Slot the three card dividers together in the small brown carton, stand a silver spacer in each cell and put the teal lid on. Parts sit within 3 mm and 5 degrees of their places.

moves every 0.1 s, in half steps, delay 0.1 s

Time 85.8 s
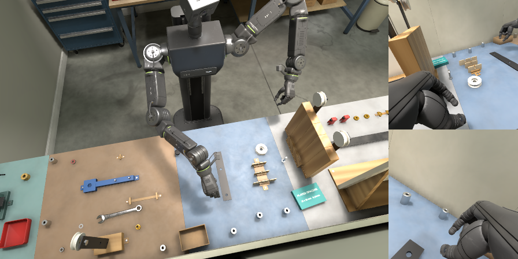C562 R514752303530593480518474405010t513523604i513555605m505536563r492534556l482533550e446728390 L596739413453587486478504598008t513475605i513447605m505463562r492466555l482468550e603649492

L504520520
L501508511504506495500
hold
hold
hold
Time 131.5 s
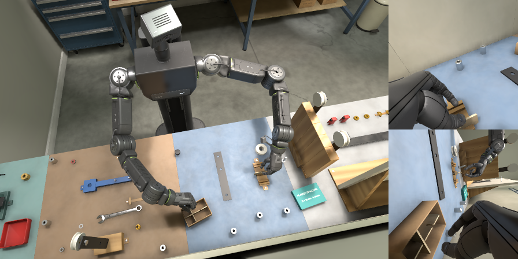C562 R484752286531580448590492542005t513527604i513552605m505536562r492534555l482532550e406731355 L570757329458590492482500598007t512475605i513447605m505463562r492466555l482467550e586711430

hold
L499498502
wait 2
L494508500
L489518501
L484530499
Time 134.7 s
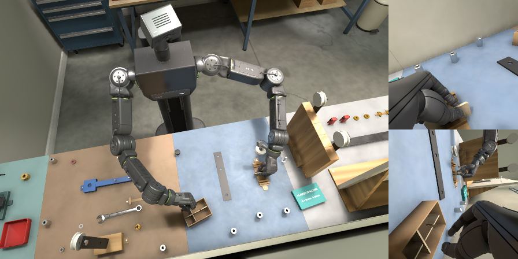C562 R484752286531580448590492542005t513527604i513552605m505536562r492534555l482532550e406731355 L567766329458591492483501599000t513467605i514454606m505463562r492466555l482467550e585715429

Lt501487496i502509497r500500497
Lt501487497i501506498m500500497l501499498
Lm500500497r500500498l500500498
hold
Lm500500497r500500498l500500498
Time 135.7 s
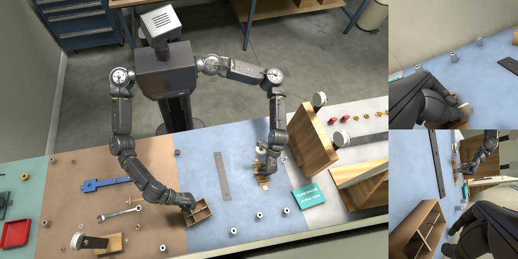C562 R484752286527580447592494539007t512525604i513553605m505537562r492534555l482532550e405731354 L567766329458591492483500599000t513467606i514456606m505463555r492466550l482466545e585715429

R490488480495540522500
R488490477495544523500
R488488477495546523500
R488488479493546523500
R487488481490544520500
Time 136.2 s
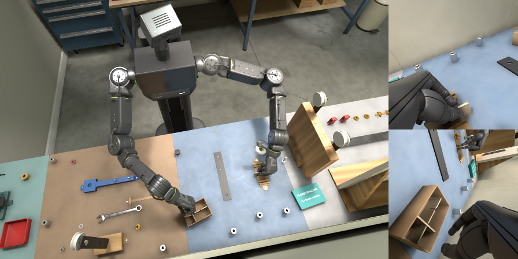C562 R481750281500581441599509513007t512525604i513553605m505537562r492534555l482532550e407727353 L567767329458591492483500599000t513467606i514456606m505462554r492465549l482466544e585715429

R486490483484544516500
R483490486477544512500
R482488490472542508500
R482490492468542507500
R482490492467542504500
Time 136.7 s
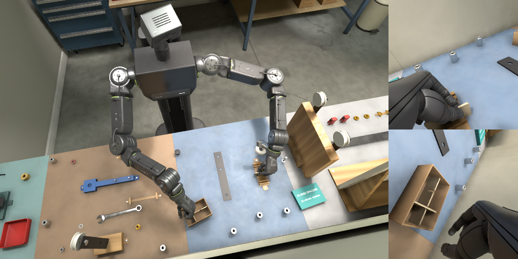C562 R477748277473573437596519480007t512525604i513553605m505537562r492534555l482532550e409725352 L567767329458591492483500599000t513467606i514456606m505462554r492465549l482466544e585715429

R483490493467542504500
R483490493467540504500
R483490493467540504500
R480486496465536504500
R478484503462530500500
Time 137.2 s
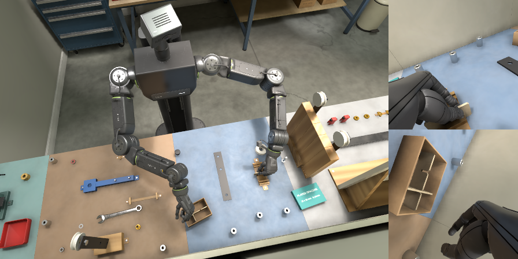C562 R473746275452557434585514450007t512525604i513553605m505537562r492534555l482532550e412728353 L567767329458591492483500599000t513467606i514456606m505462554r492465549l482466544e585715429

R478478516459522495500
R475474526454512492500e465524510
R475470534453506489500 L497496501
R471470537451502489500 L497490501
R471470539450500486500 L497474501
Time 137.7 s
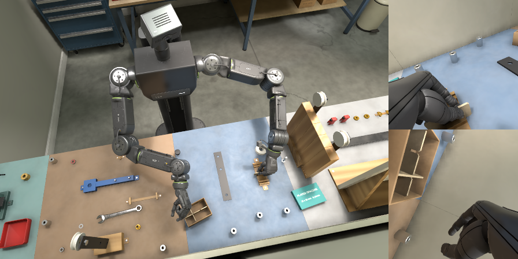C562 R469741278443539428577495436007t512525604i513553605m505537562r492534555l482532550e408732355 L567766329458591492483500599000t513467605i514456606m505462554r492465549l482466544e585715429

R473470540450498486500e462552532 L497452501500500500500
R473468540450498486500e468562540 L491432501503502503500
R472470541452496487500e470566547 L477418501506502506500
R468468548454490487500e461562550 L454418498512504514500
R467470557457480489500e442548549 L430430495518504523500e496492465
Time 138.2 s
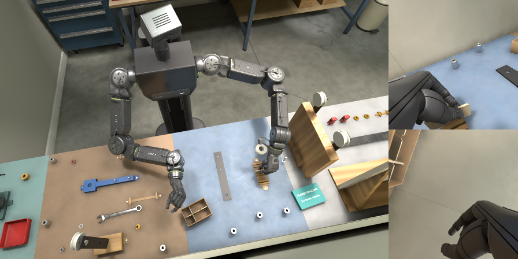C562 R464734285447518417576467444007t512525604i513553605m505537562r492534555l482532550e400742361 L566757329457590494484499599000t512467605i514456606m505462554r492465549l482466544e585712429

R466468567462472488500e423530545 L406444493524504531500
R466470573466466489500 L391458493528506536500
R466468575470462490500 L381466491530506539500
R467470578470458490500 L379472491531506541500
R467470578471458491500 L377474492531506541500
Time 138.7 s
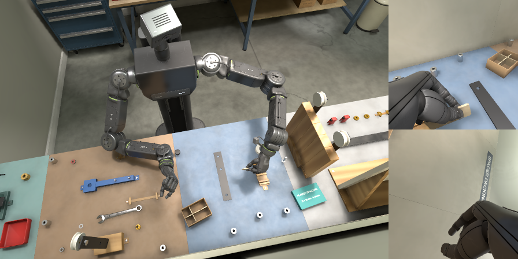C562 R458728297464499407580448469007t512525604i513553605m505537562r492534555l482532550e385748370 L547746328440579509489480597000t512467605i514456606m505462554r492465549l482466544e583712421

R467470578471458491500 L377474492531506541500
R465474577471458491500e410472538 L375474491531506541500t502488496r500499499l500500499
R467484578473456491500 L377474492533506542500
R466498579478452495500 L375476491533506542500
R468516580484450497500 L376476494531506541500e457524438
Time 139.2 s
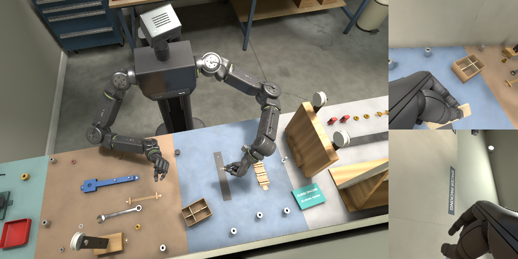C562 R453722313491482402580440504007t512525604i513553605m505537562r492534555l482532550e366745379 L522740326421555527502458591000t512466605i514456606m505462554r492465548l482466544e577717408

R468532582489450501500 L376476494532506539500e454522439
R467544584492448504500 L376476494532506539500
R468546582494450505500 L376476494531506541500
R469546578494450505500 L374478493531506541500
R474542567495456503500 L374478493531506541500
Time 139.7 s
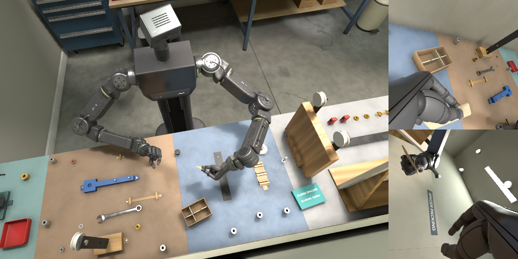C562 R448727330525474407572441536007t512525604i513553605m505537562r492534555l482532550e350735387 L497735325411523540520442579000t512466605i514456606m505462554r492464548l482466543e568722396

R479532552497466503500 L373476495531506541500
R487522536497478503500 L375476496531506541500
R492510518499488502500 L375476496531506541500e421536458
L380478495532504539500
L385480497528504536500
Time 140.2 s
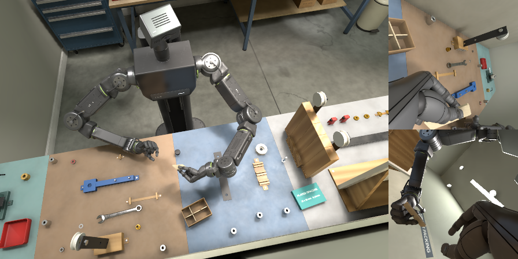C562 R445733340545472415563443552007t512525604i513553605m505537562r492534555l482532550e345729391 L471729323412488545541435564000t512466605i514456606m505462554r492464548l482466543e554730386

L404484499524502531500
L427486500517502524500
L454490500512502516500
hold
L493496502503500503500
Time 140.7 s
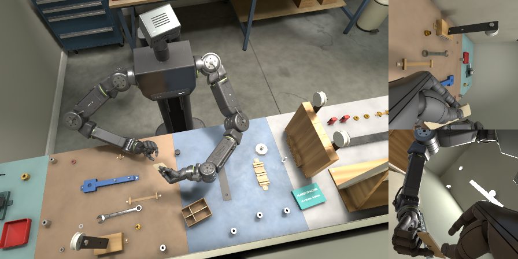C562 R444733340546473416563443553007t512525604i513553605m505537562r492534555l482532550e345729391 L453725322418463543556436552000t512466605i514456606m505462554r492464548l482466543e540736381

hold
hold
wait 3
R506500502 L503500503
L505500504
hold
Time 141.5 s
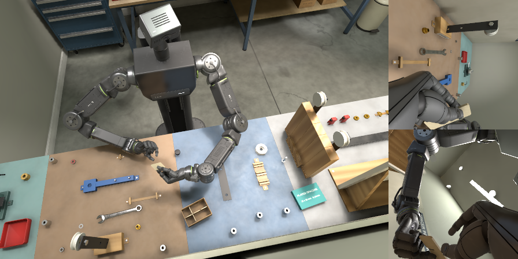C562 R444733340546473416563443553007t512525604i513553605m505537562r492534555l482532550e345729391 L452725322418461543557436551000t512466605i514456606m505462554r492464548l482466543e539736381

hold
R501498503
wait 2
R506496494498498499500
R509492484496496499500
R517490472495496496500
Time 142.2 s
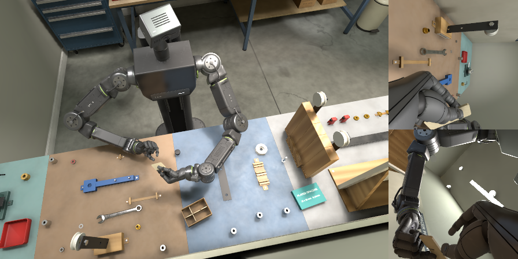C562 R445733340546472416563443553007t512525604i513553605m505537562r492534555l482532550e345729390 L452725322418461543557436551000t512466605i514456606m505462554r492464548l482466543e539737381

R520488464495494496500
R522486465
R518486470
R516488478
R511492487
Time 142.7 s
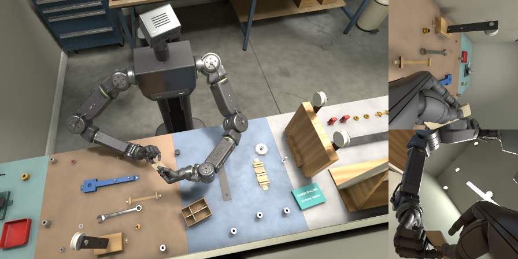C562 R448731333548469418560443557007t512525604i513553605m505537562r492534555l482532550e349731386 L452725322418461543557436551000t512466605i514456606m505462554r492464548l482466543e539737381

R506496494
hold
hold
Lt503488496
hold
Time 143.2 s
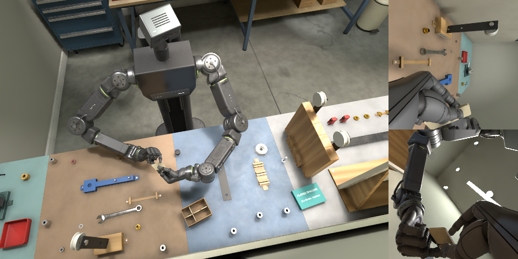C562 R450730331548469418560443557007t512525604i513553605m505537562r492534555l482532550e350731384 L452725322418461543557436551000t512466605i514456606m505462554r492464548l482466543e540737381

hold
Rt500504500i500495500
hold
R504500501i500495500
Rt500504500i501494500
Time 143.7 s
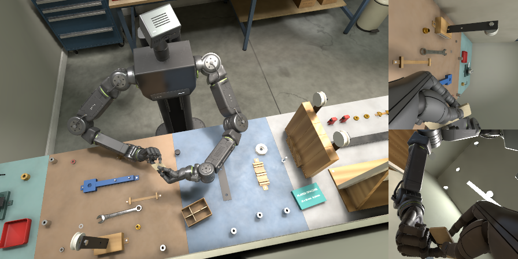C562 R450730331548469418560443557002t513528604i513550606m505537562r492534555l482532550e350731384 L452725322418461543557436551000t513466605i514456606m505462554r492464548l482466543e540737381

Ri501495500
R501498503t500503500i501494499
Rt500504500
Rt500502500i500499500
Rt500503499i500496499
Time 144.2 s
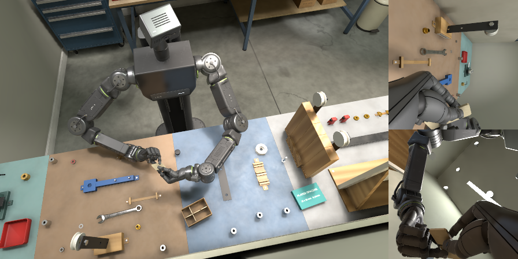C562 R450730331548469418560443557000t513531605i514544605m505537562r492534555l482532550e350732384 L452725322418461543557436551000t513466605i514456606m505462554r492464548l482466543e539737381

Rt500506498i501491497m500500497r500500498l500500498
Rt501506498
Rt501508498i502491497r500500497l501500498
Rm500500497l501500498
Rr499500498
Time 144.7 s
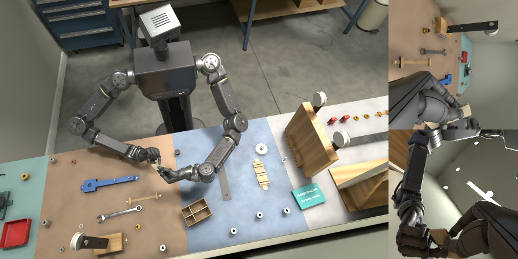C562 R450730331548469418560443557000t513532604i514543606m505537559r492534553l482532548e350732384 L452725322418461543557436551000t513466605i514456606m505462554r492464548l482466543e539737381

Ri501492497m500500497r499500498l500500498
hold
Rm500500497r500500498l500501498
hold
Lt502491497i501505498
Lt500497499i500502499
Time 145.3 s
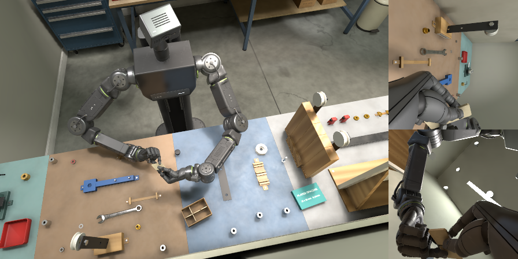C562 R450730331548469418560443557000t513532605i515543606m505537555r492534550l482533545e350732384 L452725322418461543557436551000t513466605i514456606m505462554r492464548l482466543e539737381

Rm500501500r500501499l500501499 Lt500501500i500499500
Lt500501500
Lt501501500i500497501
Lt500501500i499496501
Lt501504499i499492500m500500501r500500501l500500501
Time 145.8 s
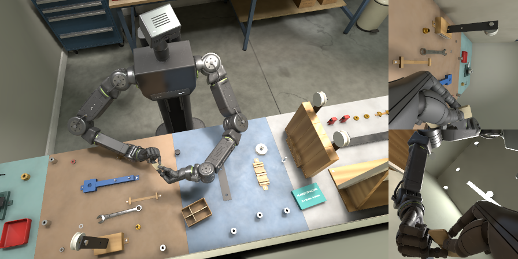C562 R450730331548469418560443557000t513532605i515543606m505538554r492535549l482534544e350732384 L452725322418461543557436551000t512469606i514456606m505462554r492464548l482466543e539737381

Lt500508499i498490499m500501504l500500502
Lt500506499i499493499m500501506r500502505l500501503
Ll501502503
Lt500501500i500499500m500500504r500500503l501502503
Lt500499500m500500503r500500503
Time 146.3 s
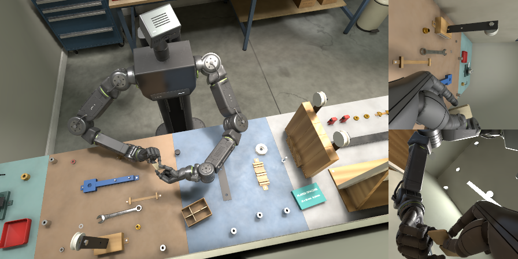C562 R450730331548469418560443557000t513532605i515543606m505538554r492535549l482534544e350732384 L452725322418461543557436551008t512476605i513446605m505463559r492466552l482467546e540737381

Lr500500502
L504500501l500500501
L511504497m500500501r500500501
L526510490r500500501
L543518482l500499501
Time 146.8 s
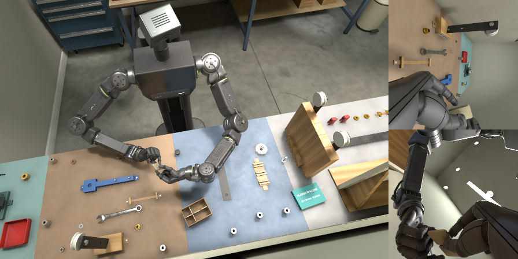C562 R450730331548469418560443557000t513532605i515543606m505538554r492535549l482534544e350732384 L453725322418461543557436551008t513475605i513446605m505463562r492466555l482468549e540737381

L564522478497498497500
L579522481492494493500
R505494497504504501500 L592516494486488485500e558486523
R510486495507510504500 L598508508481484479500
R521476486512520508500 L600500523475480473500
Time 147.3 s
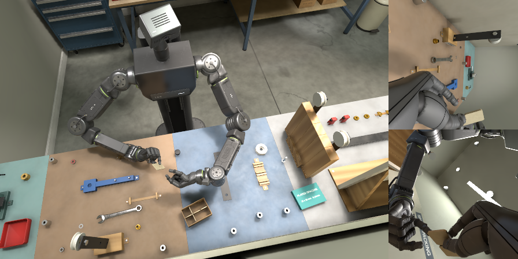C562 R450730331548470418560443556000t513532605i515543606m505538554r492535549l482534544e350732384 L465730318416466542553435555007t513475605i513446605m505463562r492466555l482467550e544736383

R531466481517528512500t502508497i501493497r500501499 L599494532472478470500
R538470474522532516500 L597492537470478467500
R540478473527532519500e531532489 L595490539470478467500
R540498473531530522500e536528480 L595490539470478467500
R542518474531526527500 L595490539470476467500
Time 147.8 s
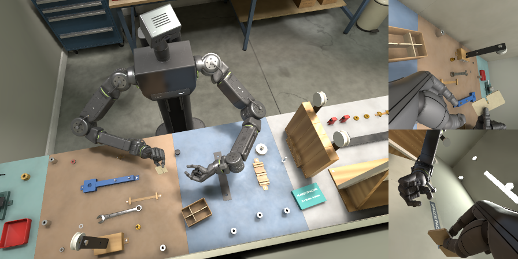C562 R455726325534484407573443537000t513533604i515544605m505538554r492536548l482534544e353736384 L484730323406491532530439573007t513475605i513446605m505463562r492466555l482467550e563731395

R543536472535524530500 L595488539470476467500
R541546471536522531500 L592488540470476467500e568448585
R539550468538522531500 L592490540471478466500
R539550468538518533500 L592490540473478466500
R538542468540512534500 L590490541472478468500
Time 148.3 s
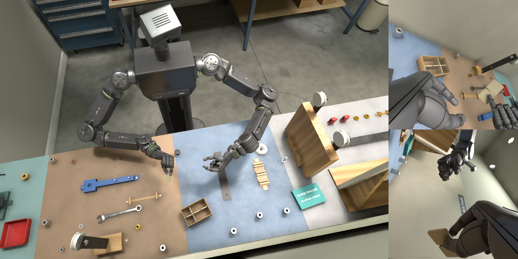C562 R463733319517511402587452510000t513533604i515544605m505538554r492536548l482534544e361737376 L503729330403518514504451587007t513475605i513446605m505463562r492466555l482467550e578721413

R537534470540506532500 L590490541470476467500
R535524469543500530500 L590490541470476467500
R535518469543496530500 L590490541471476466500
R534514467545494531500 L588492541470478467500
R534514467545492529500 L586492540470478467500
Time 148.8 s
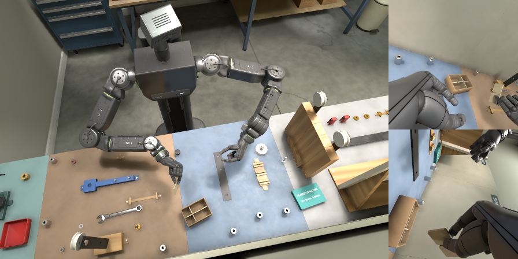C562 R470741312507540408596472496000t513533604i515544605m505538554r492536548l482534544e370729364 L522728337409541492479472594007t513475605i513446605m505463562r492466555l482467550e586710432

R534512467544490527500 L583492537472478468500
R534512465543486524500e548414454 L575492534476480471500
R534512465542480520500 L558494529480484477500
R536514461541474515500 L539496521486490485500
R536516461543470511500 L521496513492494491500
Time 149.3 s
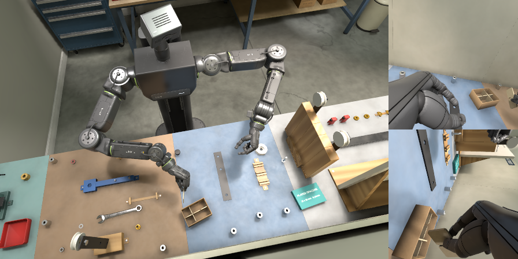C562 R478745305504565424600492498000t513533604i515544605m505538554r492536548l482534544e380713353 L539727343422555470462495592007t513475605i513446605m505463562r492466555l482467550e587695449

R537514457541470509500
R537514455538468506500
R538514453535466501500
R539514456531464495500
R538516460526464490500
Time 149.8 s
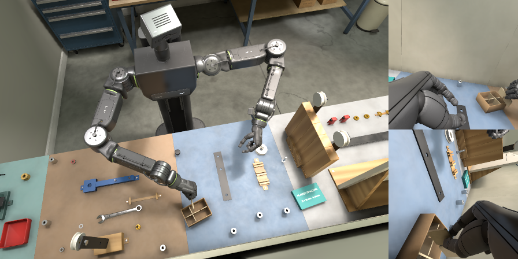C562 R485749296511584447598498518000t513533604i515544605m505538554r492536548l482534544e393703348 L542727344425557466459500591007t513475605i513446605m505463562r492466555l482467550e586692452

R531514470521470488500
R523512480514478488500
R511508491
hold
hold
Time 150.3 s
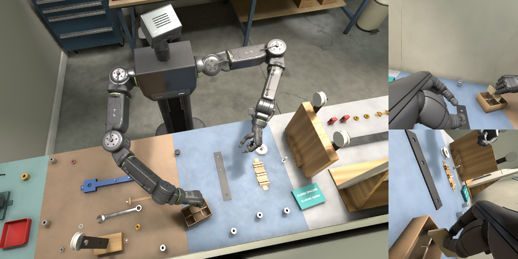C562 R492752290526589463593488536000t513533604i515544605m505538554r492536548l482534544e408711348 L543727344425557466459500591007t513475605i513446605m505463562r492466555l482467550e586692452

hold
R497498501500500500500
hold
hold
hold
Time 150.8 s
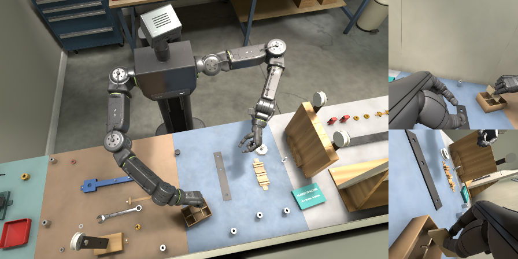C562 R493753290526589464592488536000t513533604i515544605m505538554r492536548l482534544e409711348 L542727344425557467459500591007t513475605i513446605m505463562r492466555l482467550e586692452

hold
hold
R495498503 L496500501
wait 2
L496498501
hold
R497500503
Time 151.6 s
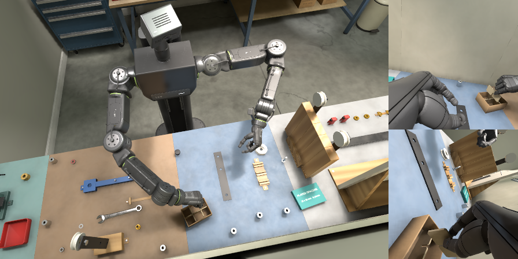C562 R492753290526589464592488536000t513533604i515544605m505538554r492536548l482534544e408711348 L542727344425557467459500591007t513475605i513446605m505463562r492466555l482467550e587693452

hold
hold
R497504503
R497508503
R497514501499500497500
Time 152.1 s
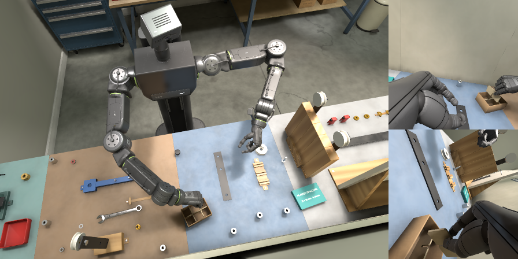C562 R492753290526589464592488536000t513533604i515544605m505538554r492536548l482534544e408711348 L542727344425557467459500591007t513475605i513446605m505463562r492466555l482467550e587693452

R499516502
R499518502
R499520504
R497522503
R497524503
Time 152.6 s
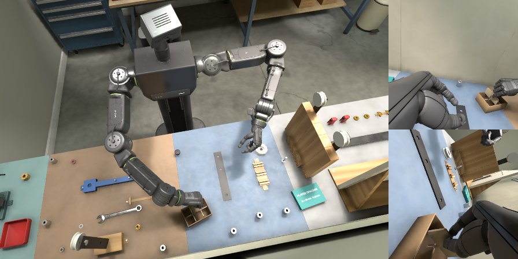C562 R492757290527589463592487536000t513533604i515544605m505538554r492536548l482534544e409714349 L542727344425557467459500591007t513475605i513446605m505463562r492466555l482467550e587693452

R497526501t503507498
R497528501
R499532504
R497530503
R497528503
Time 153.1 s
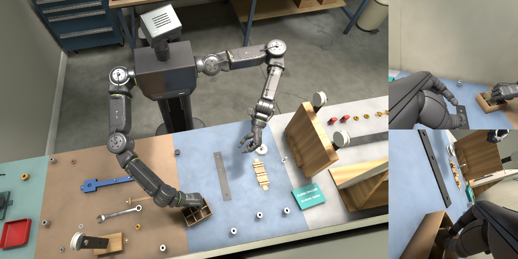C562 R492763290527589463592487536000t514533604i515544605m505538554r492536548l482534544e410717350 L542727344425557467459500591007t513475605i513446605m505463562r492466555l482467550e587693452

R497522501
R497516501
hold
hold
hold
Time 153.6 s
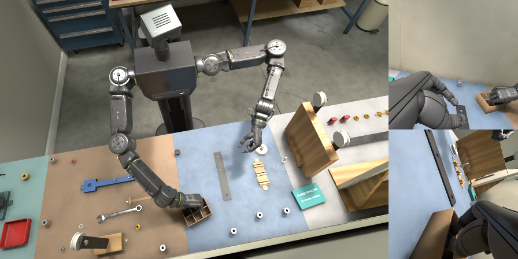C562 R492767290527589463592487536000t514533604i515544605m505538554r492536548l482534544e411719350 L542727344425557466459500591007t513475605i513446605m505463562r492466555l482467550e587693452

Rt501504499i500496499
Rt501500500i500499500
Rt500499500i500501500
Rt500498500i500501500
Rt500497500i500502500
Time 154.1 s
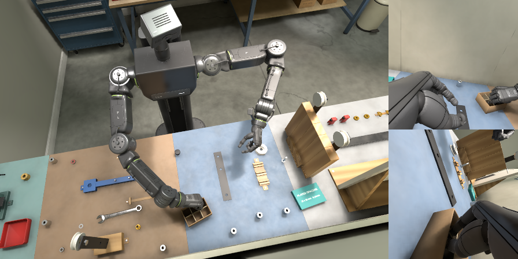C562 R492767290527589463592487536000t513532604i514545606m505538554r492536548l482534544e411720350 L542727344425557467459500591007t513475605i513446605m505463562r492466555l482467550e587693452

Rt500497500i500503500
Rt500495500i499506499m500499503r500499502l500499502
Rt500497500m500500505r500499504l500499503
Ri499504500m500499505r500499503
Rm500500504r500498503l501498503
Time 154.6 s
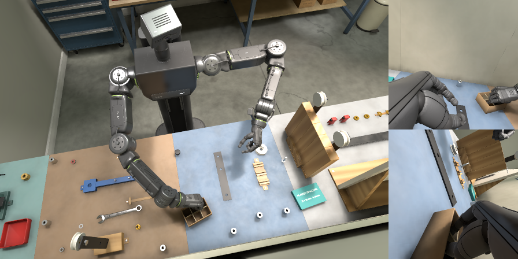C562 R492767290527589463592487536004t513527604i514551605m505537558r492535550l482533546e411720350 L542727344425557467459500591007t513475605i513446605m505463562r492466555l482467550e587693452

Rt499500500m500499503r500499503
Rm500500502l501499502
R497496503m500500502r500500502l500500501
R497492503
R497486501r500500501l500500501
R497478501
R497472501r500501501l500501501
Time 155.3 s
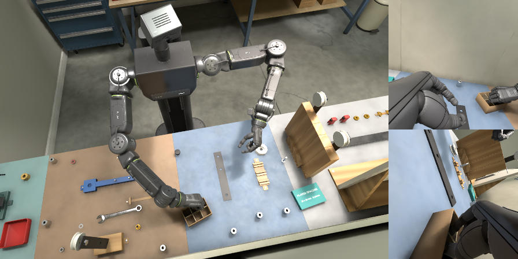C562 R492766290527589463592487536005t512527604i513552606m505537562r492533554l482532549e411719350 L542727344425557467459500591007t513475605i513446605m505463562r492466555l482467550e587693452

R497466503
R497468503
R499472504
R499480502e501482496
R499486502e503488497
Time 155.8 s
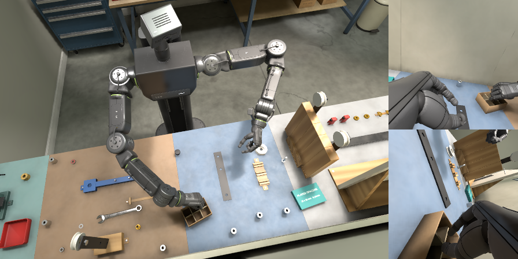C562 R492761290527589463592487536005t512527604i513552606m505537562r492534555l482533550e409717349 L542727344425557467459500591007t513475605i513446605m505463562r492466555l482467550e587693452

hold
hold
hold
R495486503
R491472503503504499500
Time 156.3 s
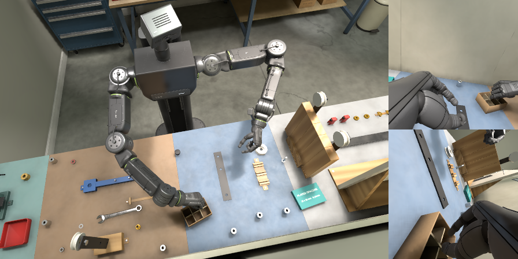C562 R492759290527589463592487536005t512527604i513552606m505537562r492534555l482533550e409715349 L542727344425557467459500591007t513475605i513446605m505463562r492466555l482467550e587693452

R478462503508512496500
R465462504513522494500
R451472503519530493500
R439484501524536491500
R434492502526540490500
